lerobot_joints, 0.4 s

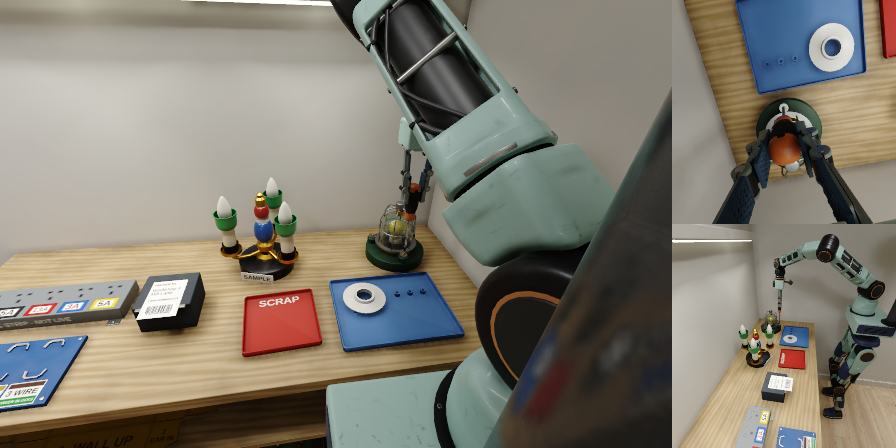R joints -21 54 -56 81 46 70 135, 597 -114 245, 0 0 -100, -9 100 0, 31. Torso joints 454. Base. Camera -87 187 580, 85 -13 -51, -14 -99 2
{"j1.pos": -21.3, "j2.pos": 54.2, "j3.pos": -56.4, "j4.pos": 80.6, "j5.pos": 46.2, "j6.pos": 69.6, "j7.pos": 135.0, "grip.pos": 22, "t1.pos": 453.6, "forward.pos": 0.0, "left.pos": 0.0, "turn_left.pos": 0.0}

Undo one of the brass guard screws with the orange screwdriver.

{"j1.pos": -20.5, "j2.pos": 55.7, "j3.pos": -55.4, "j4.pos": 79.8, "j5.pos": 46.9, "j6.pos": 68.7, "j7.pos": 135.1, "grip.pos": 0, "t1.pos": 453.6, "forward.pos": 0.0, "left.pos": 0.0, "turn_left.pos": 0.0}
